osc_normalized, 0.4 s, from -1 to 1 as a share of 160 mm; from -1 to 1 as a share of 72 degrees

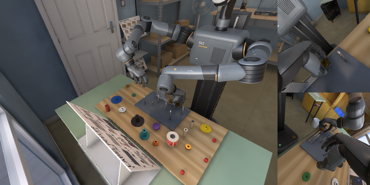R 528 -246 134, 0 0 -100, -15 99 0, 45, tips 17 16 124, 26 78 125, 6 78 124, -13 41 66. L 452 -3 46, 1 0 -100, 98 -21 1, 29, tips 17 -24 123, 26 -70 125, 6 -69 124, -13 -40 61. Base. Camera 1032 287 662, -52 -57 -64, -70 71 -6

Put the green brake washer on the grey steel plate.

[-0.001, -0.003, -0.001, 0.000, 0.000, 0.000, 0.05, 0.000, 0.000, 0.000, 0.000, 0.000, 0.000, 0.000, 0.000, 0.000, 0.000, 0.000, 0.000, -0.003, 0.001, -0.001, -0.001, 0.001, 0.616, 0.54, 0.001, -0.026, 0.000, 0.002, 0.027, 0.000, 0.000, 0.028, 0.005, 0.001, 0.000, 0.018, 0.000, 0.000, 0.000]
